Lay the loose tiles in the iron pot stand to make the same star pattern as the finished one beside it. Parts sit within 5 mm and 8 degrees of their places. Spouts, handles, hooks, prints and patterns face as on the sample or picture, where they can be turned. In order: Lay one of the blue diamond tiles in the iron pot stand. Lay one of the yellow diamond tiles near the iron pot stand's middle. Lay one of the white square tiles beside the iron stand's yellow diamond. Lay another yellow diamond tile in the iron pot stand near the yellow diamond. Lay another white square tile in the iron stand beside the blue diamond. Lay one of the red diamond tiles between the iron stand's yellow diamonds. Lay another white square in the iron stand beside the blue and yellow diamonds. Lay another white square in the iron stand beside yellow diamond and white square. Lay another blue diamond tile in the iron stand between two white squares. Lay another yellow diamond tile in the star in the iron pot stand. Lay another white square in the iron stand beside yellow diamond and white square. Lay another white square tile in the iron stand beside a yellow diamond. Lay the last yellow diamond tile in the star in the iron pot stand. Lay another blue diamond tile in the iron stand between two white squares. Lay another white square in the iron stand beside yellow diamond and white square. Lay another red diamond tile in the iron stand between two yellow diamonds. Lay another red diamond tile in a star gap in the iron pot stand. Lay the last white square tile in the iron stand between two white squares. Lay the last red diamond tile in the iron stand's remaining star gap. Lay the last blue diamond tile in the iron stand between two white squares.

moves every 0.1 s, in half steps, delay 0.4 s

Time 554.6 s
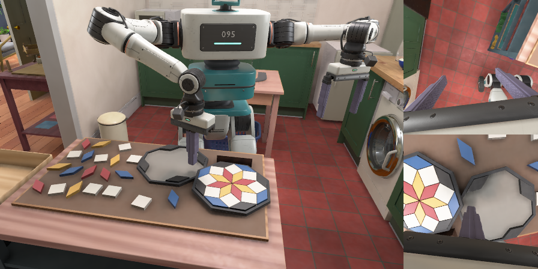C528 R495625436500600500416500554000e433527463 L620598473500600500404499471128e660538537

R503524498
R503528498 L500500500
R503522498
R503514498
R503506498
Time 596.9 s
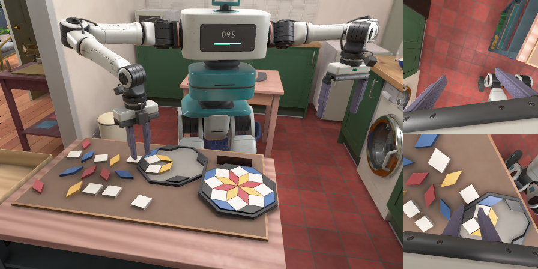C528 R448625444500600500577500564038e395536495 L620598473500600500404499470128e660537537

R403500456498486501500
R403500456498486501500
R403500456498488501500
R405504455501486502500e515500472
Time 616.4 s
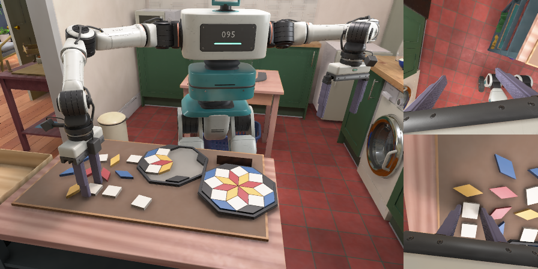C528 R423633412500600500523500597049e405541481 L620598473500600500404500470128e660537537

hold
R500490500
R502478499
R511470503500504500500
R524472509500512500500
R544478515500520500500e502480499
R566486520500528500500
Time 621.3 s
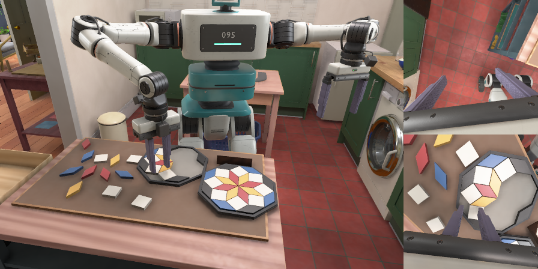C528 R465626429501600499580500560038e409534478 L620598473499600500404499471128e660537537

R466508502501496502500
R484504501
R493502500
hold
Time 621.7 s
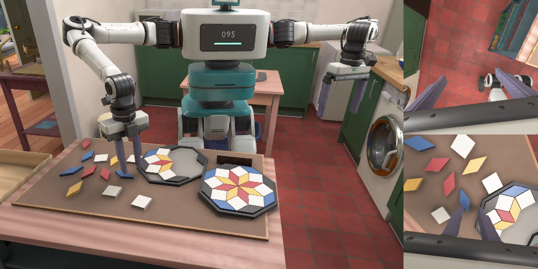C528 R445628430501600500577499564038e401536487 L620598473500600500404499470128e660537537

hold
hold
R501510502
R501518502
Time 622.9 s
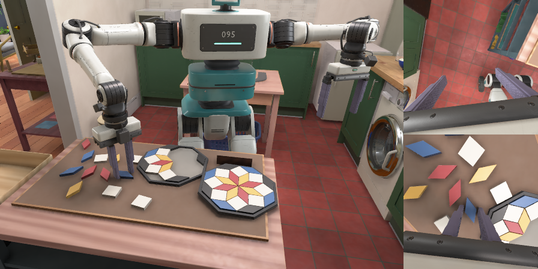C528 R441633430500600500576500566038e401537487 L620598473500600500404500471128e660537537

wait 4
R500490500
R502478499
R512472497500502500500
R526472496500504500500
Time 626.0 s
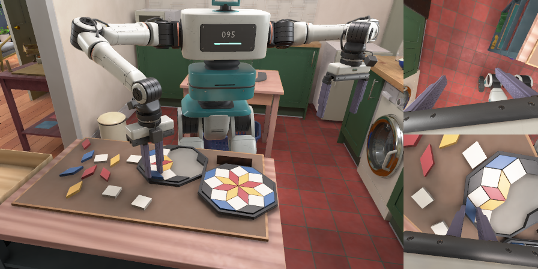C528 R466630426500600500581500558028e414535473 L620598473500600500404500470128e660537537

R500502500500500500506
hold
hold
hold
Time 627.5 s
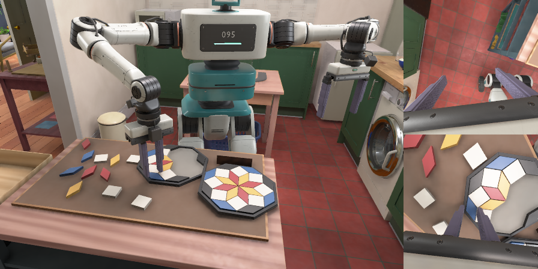C528 R464627426500600500583500556038e412534475 L620598473500600500404500470128e660537537

R405502476500520500500e479502523
R405502476498522501500
R404502474499522503500
R407508475501520502500
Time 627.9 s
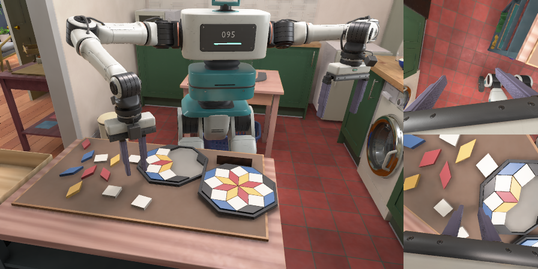C528 R448625421500600500589500545038e406535481 L620598473500600500404499471128e660537537

R414512475500520500500
R424512479498520501500
R441512484498516501500
R458510488498512501500
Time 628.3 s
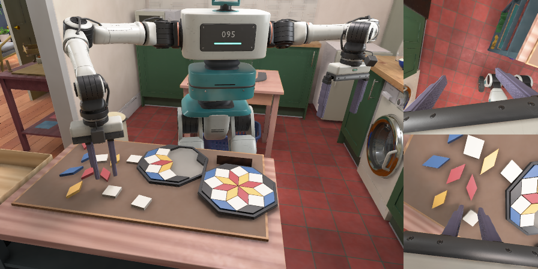C528 R427625416500600500595500530038e403536484 L620598473500600500404499470128e660537537

R476508491
R490504495501502502500
R496502498501502502500
hold
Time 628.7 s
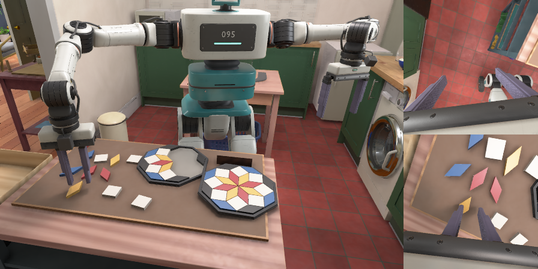C528 R412628412500600500599500517038e403539484 L620598473500600500404500470128e660537537

hold
hold
R501510502
R499520503
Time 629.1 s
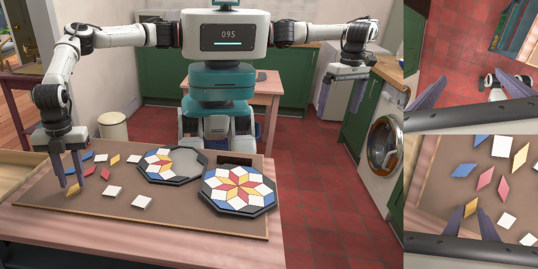C528 R410629411500600500599500514038e404539483 L620598473500600500404500470128e660537537

R499522503
R500518500
hold
hold
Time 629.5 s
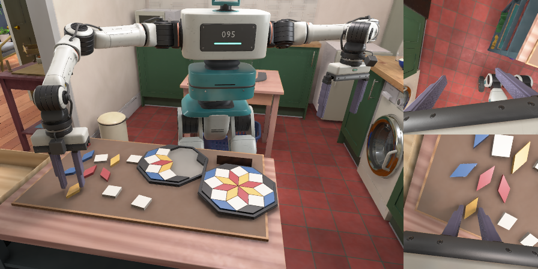C528 R409631412500600500599500514038e404540483 L620598473500600500404500470128e660537537

R500500500500500500485
R500500500
hold
hold
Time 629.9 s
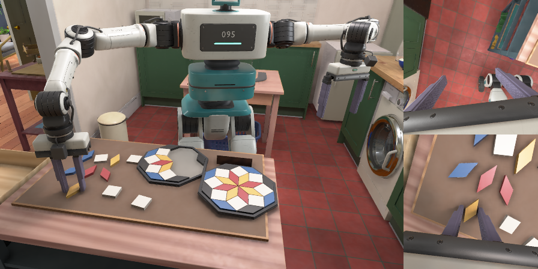C528 R410633412500600500599500514038e404541482 L620598473500600500404500470128e660537537

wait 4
R500488500
R503478501499498498500
R509472504499494498500
R522472510500486500500
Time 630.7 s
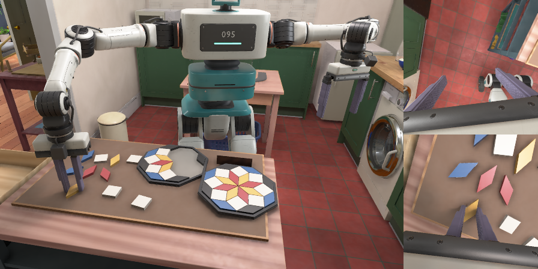C528 R410633412500600500599500514028e404541482 L620598473500600500404500470128e660537537

R543478516501476502500e495480510
R561486523500468500500e495480508
R576492528500464500500
R582498534502464499500
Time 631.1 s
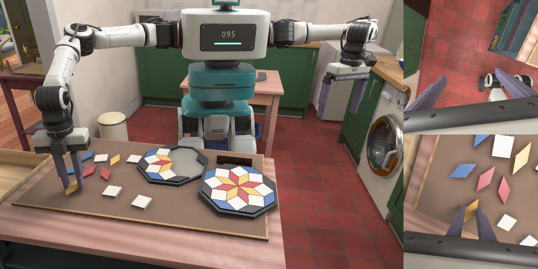C528 R411629412500600499598500518028e402539484 L620598473500600500404500470128e660537537

R584500533502464499500
R585500532502464499500
R585500532500464500500
R584500533500464500500
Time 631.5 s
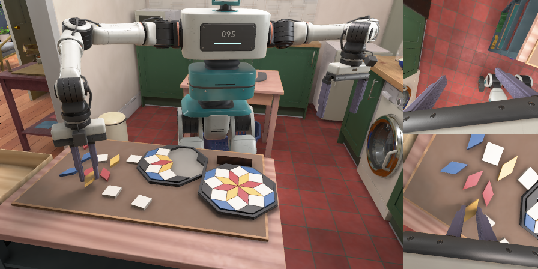C528 R425626418499600499591501541028e402536486 L620598473500600500404500470128e660537537

R584500533501464497500
R584500533501464497500e521492477
R584500533502464499500e529490471
R584500533502464499500e534492467
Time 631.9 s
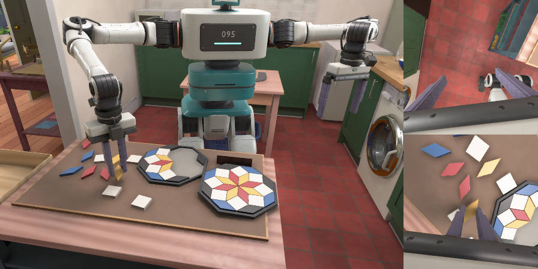C528 R444626425499600499576501565028e404535483 L620598473500600500404500470128e660537537

R584502533500464500500
R583504531500464500500
R577508530502464499500
R568510526501464497500
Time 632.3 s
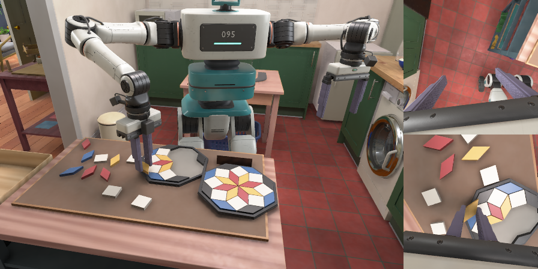C528 R462626432500600500556500583028e409533477 L620598473500600500404500470128e660537537

R552508520499470498500
R537508515500478500500
R521504508500488500500
R511502503499496498500
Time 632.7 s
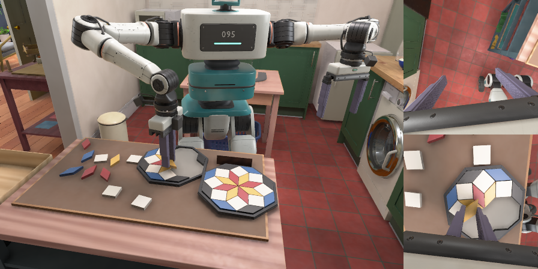C528 R480627439500600500530500595028e418534470 L620598473500600500404500470128e660537537

hold
hold
hold
R498502501
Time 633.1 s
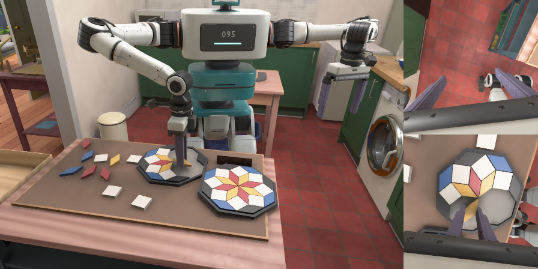C528 R487629441500600500517500599028e422534468 L620598473500600500404500471128e660537537

R497504499
R499506498
R500506500
R500508500
R500508500500498500500e503500498
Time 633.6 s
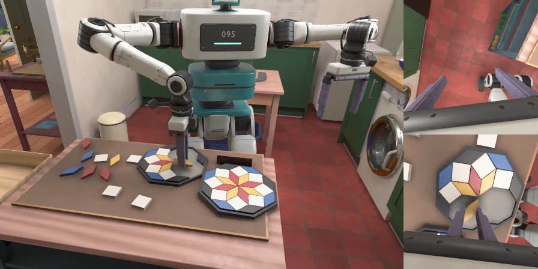C528 R487629442501600499517501599028e421534468 L620598473500600500404500470128e660537537

R500508500e503498498
R500508500e502500499
hold
R500504500500500500510
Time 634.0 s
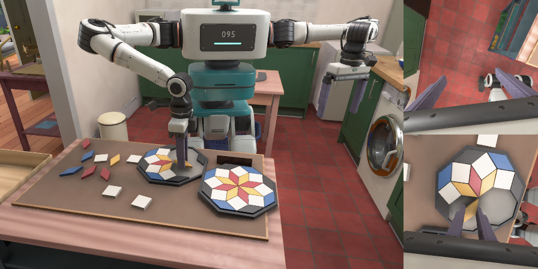C528 R487631441501600499516500599028e422535467 L620598473500600500404500470128e660537537

R500502500500500500506
hold
hold
hold
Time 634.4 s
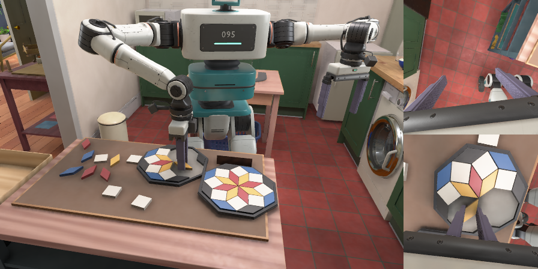C528 R487632441501600499516500599028e422535467 L620598473500600500404500470128e660537537

hold
hold
hold
hold
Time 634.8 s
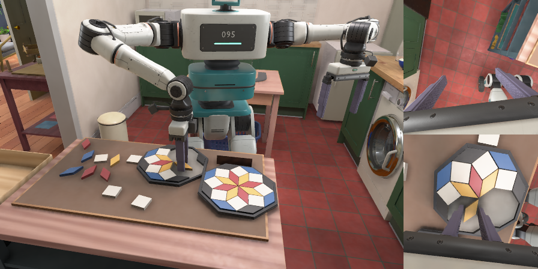C528 R487632441501600499516500599034e422535467 L620598473500600500404500470128e660537537

R500488500501500502500
R500478500501502502500
R507472496500506500500
R511472491500514500466
R525478483500524500500
R535486476500532500500
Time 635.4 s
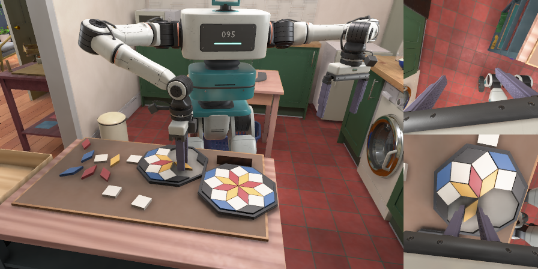C528 R487631441500600500516500599034e422534467 L620598473500600500404500470128e660537537

R537494473500534500500
R535500474500534500500
R530502479500528500500
R521502485500522500500
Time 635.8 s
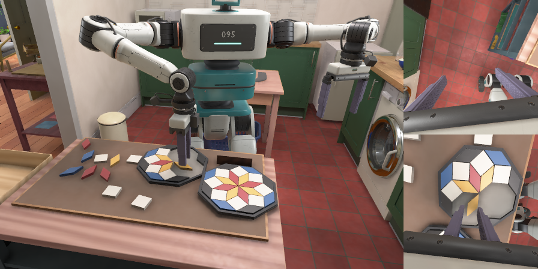C528 R491625439500600500529500596021e426532465 L620598473500600500404500470128e660537537

R511500491500512500500
R505500497500506500500
R503500498
hold
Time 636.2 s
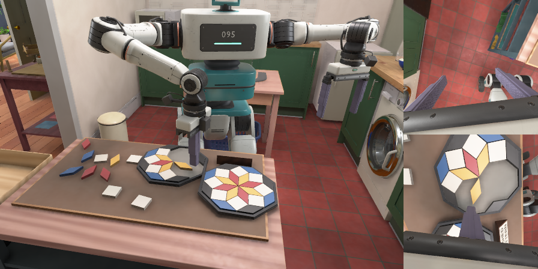C528 R498625434500600500551500586000e434533462 L620598473500600500404500470128e660537537

hold
hold
R502514499
R503526498e505508497
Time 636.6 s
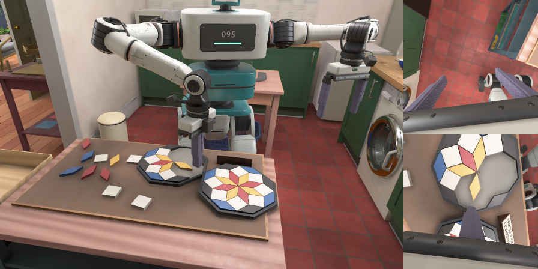C528 R499625433500600500555500584000e434533461 L620598473500600500404500471128e660537537

R502528499e505508497
R502520499e502506499
R503512498e502506499
R503506498e502504499
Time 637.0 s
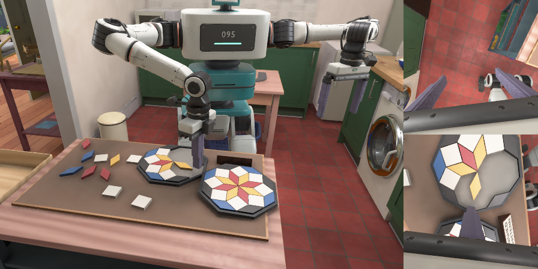C528 R499628432500600500555500584000e435534461 L620598473500600500404500470128e660537537

R505502497e502502499
R505502497e508500498
R509500495
R510498494
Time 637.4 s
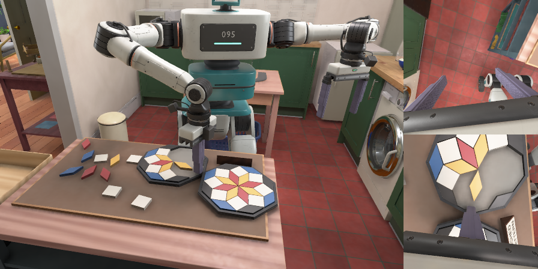C528 R500631432500600500555500584000e436536460 L620598473500600500404500470128e660537537

R514498492499500498500
R517498490
R517498490
R507500496
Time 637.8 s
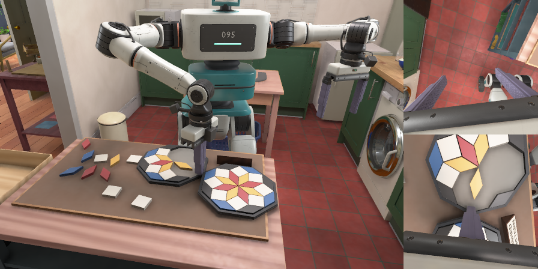C528 R501631432499600501555500584000e438536460 L620598473500600500404500471128e660537537

R500496500
R497492502
R497482502
R498478501
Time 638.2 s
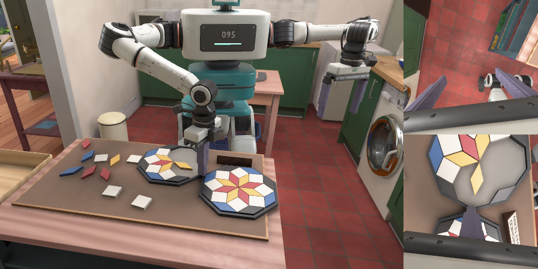C528 R503631430500600500554500584000e440536459 L620598473500600500404500470128e660537537

R500484500
hold
hold
hold
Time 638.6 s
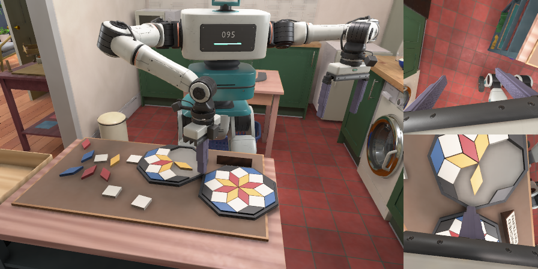C528 R503628430500600500555500584000e439535460 L620598473500600500404500470128e660537537

R500498500
R499494498500500500540
R490490492500498500540
R475490482500496500540
R456494466500492500540
R436496450500490500540
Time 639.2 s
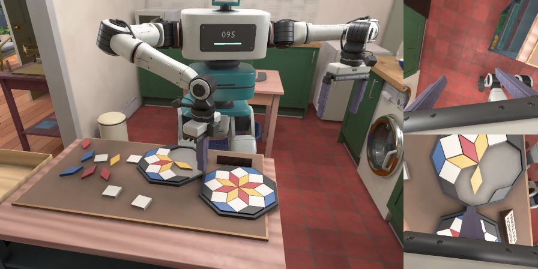C528 R503627430500600500555500584000e438534460 L620598473500600500404500470128e660537537

R422498442500490500532
R415500437500488500500
R413504434500488500500
R415508435500490500500
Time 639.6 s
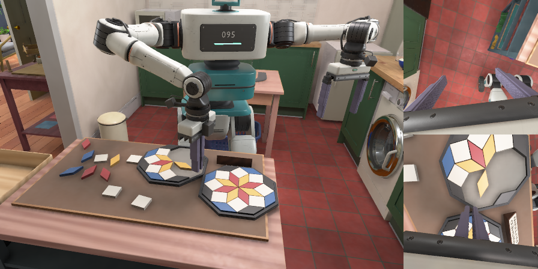C528 R496625425500600500551500586030e433534462 L620598473500600500404499470128e660537537

R420510439498490501500
R430512444498488501500e502510499
R447514460498490501500
R463512471498492501500
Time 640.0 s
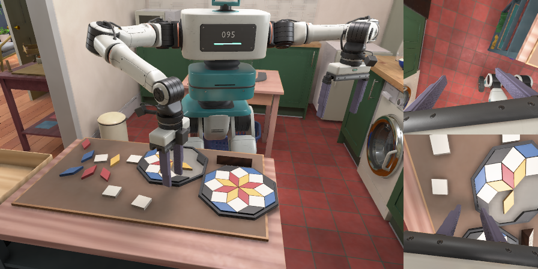C528 R477625411501600501543499590051e428538464 L620598473500600500404499470128e660537537

R478508483
R490504492
hold
R499500498
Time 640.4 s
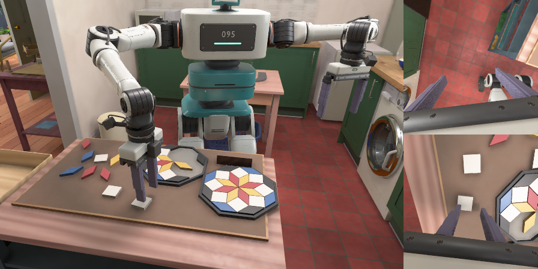C528 R463628400500600500537499593051e428540463 L620598473500600500404500470128e660537537

hold
hold
R500508500
R500516500
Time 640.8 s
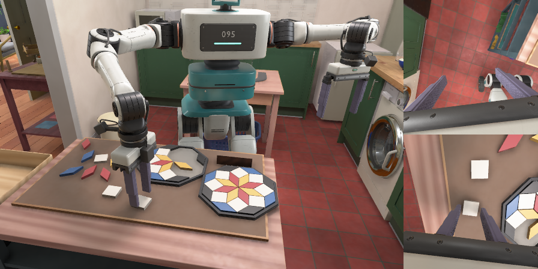C528 R461629399500600500535500594051e429541463 L620598473500600500404500470128e660537537

R500520500
R500514500
R500508500
hold
hold
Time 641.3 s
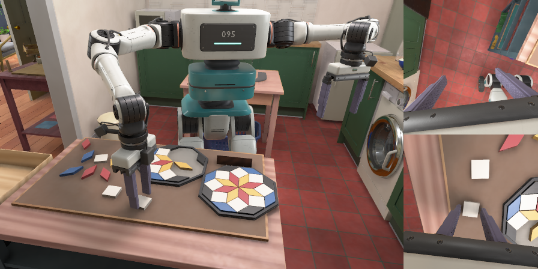C528 R461632398500600500536500593051e429542463 L620598473500600500404500470128e660537537

R500500500500498500485
hold
hold
hold
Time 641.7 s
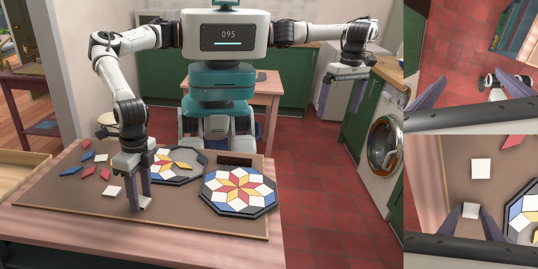C528 R461633398500600500536500593051e429543463 L620598473500600500404500470128e660537537

hold
hold
hold
R500500500500500500495
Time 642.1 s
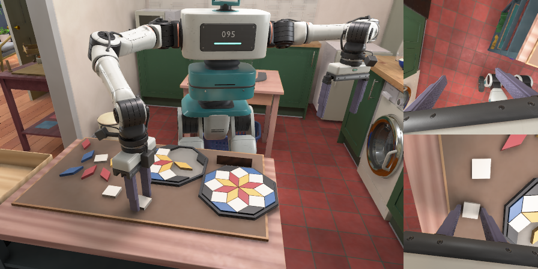C528 R461633398500600500535500594041e429543463 L620598473500600500404500470128e660537537

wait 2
R500488500
R501478502
R507470507
R516472518501498502500
R531476535501494502500
R543486551502490499500
